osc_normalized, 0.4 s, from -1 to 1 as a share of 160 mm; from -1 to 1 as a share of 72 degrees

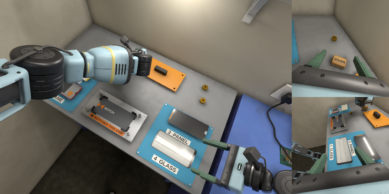R 460 -10 106, -22 79 -57, 97 26 -1, 88. L 602 487 47, 32 74 -59, 93 -36 6, 86. Base. Camera 276 80 624, 35 30 -89, 71 -71 4

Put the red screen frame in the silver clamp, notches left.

[0.000, 0.000, 0.000, 0.000, 0.000, 0.000, -0.59, -0.275, 0.067, 0.039, -0.242, -0.272, 0.302, -0.71, 0.000, 0.000, 0.000]
